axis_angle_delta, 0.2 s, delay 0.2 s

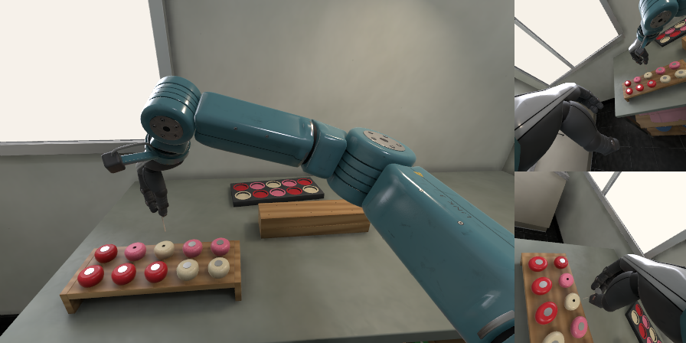R 641 -115 163, 0 -1 -100, 99 11 0, 7, tips 15 36 124, 24 57 125, 7 58 125. L 423 116 327, 0 0 -100, -100 0 0, 66, tips 15 -7 124, 21 -87 126, 4 -87 125. Base. Head -34 24. Camera 206 -51 418, 76 -50 -41, -55 -83 0

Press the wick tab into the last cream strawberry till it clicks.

right position: 0.2 0.5 -1.9; rotation: 0.83 -0.55 -0.02 0.5; gripper: 0.7; thumb: 0.0 0.0 0.0; index: 0.0 0.0 0.0; middle: 0.0 0.1 0.0
left position: 0.0 0.0 0.0; thumb: -0.1 0.0 0.0; index: 0.0 0.0 0.0; middle: 0.0 0.0 0.0
base: 0.0 0.0 0.0
